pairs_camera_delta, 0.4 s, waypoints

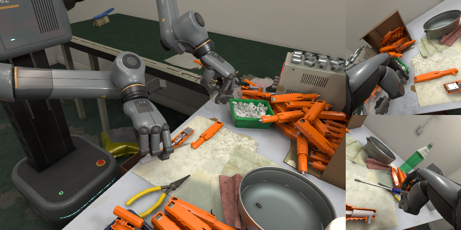R -37 97 520, 5 98 21, 46 17 -87, 1, tips 17 33 107, 25 57 109, 6 45 63, -14 43 57. L 134 -49 699, -2 87 48, -92 -20 33, 0, tips 24 -44 81, 24 -48 124, 6 -44 75, -13 -40 67. Camera 1192, 2 -82 -57

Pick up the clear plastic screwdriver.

R: position x=+7 y=-23 z=-11 rotation rx=-12.4 ry=-6.9 rz=-4.5 grip=-1 thumb thumb_x=+2 thumb_y=+6 thumb_z=-2 index index_x=-1 index_y=-6 index_z=-3 middle middle_x=+0 middle_y=+0 middle_z=+0 ring ring_x=+0 ring_y=+0 ring_z=+0 | L: position x=+6 y=-3 z=+6 rotation rx=-3.1 ry=-6.5 rz=-4.0 thumb thumb_x=+1 thumb_y=+1 thumb_z=+0 index index_x=+0 index_y=+1 index_z=-1 middle middle_x=+0 middle_y=+0 middle_z=+0 ring ring_x=+0 ring_y=+0 ring_z=-1
